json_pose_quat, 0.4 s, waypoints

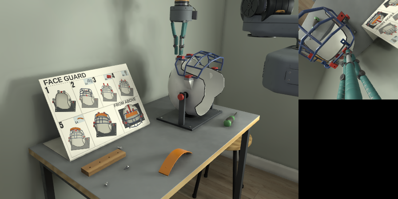R 642 -219 318, 1 1 -100, 7 100 1, 13. Camera -15 760 472, 62 -72 -31, -76 -65 0
{"arm": {"position": [0.642, -0.219, 0.318], "rotation": [0.003, 0.035, 0.999, 0.003], "gripper": 0.013}}

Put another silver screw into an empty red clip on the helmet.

{"arm": {"position": [0.641, -0.213, 0.334], "rotation": [0.003, 0.031, 1.000, 0.002]}}
